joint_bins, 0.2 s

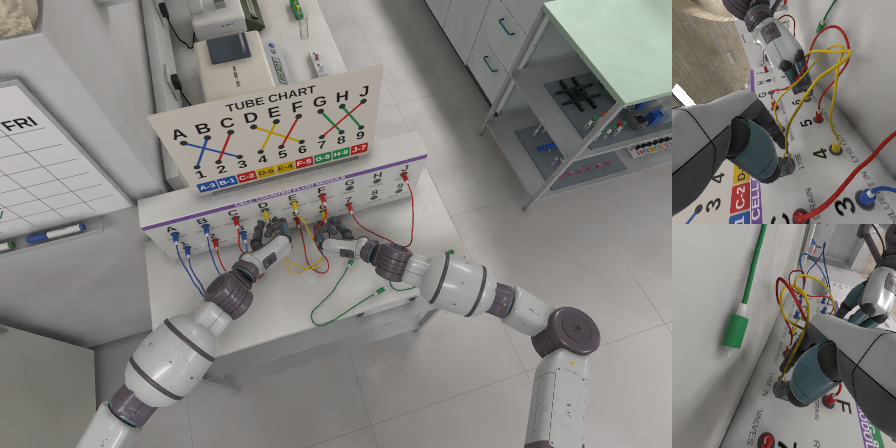R joints 109 46 -79 100 42 -20 -36, 933 -79 943, 94 4 -34, -2 100 6, 6, tips 21 39 153, 23 77 155, 9 54 93. L joints 127 48 -91 101 48 -20 -29, 932 84 1037, 94 -2 -35, 0 100 -6, 7, tips 22 -39 153, 24 -77 155, 9 -54 93. Torso joints 307. Base. Camera 427 47 2002, 42 -13 -90, -29 -96 0

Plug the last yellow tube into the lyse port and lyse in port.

128 128 128 128 128 128 128 1 128 132 128 129 124 128 128 128 128 128 128 128 128 128 128 128 4 128 124 128 128 130 128 128 128 128 128 128 128 128
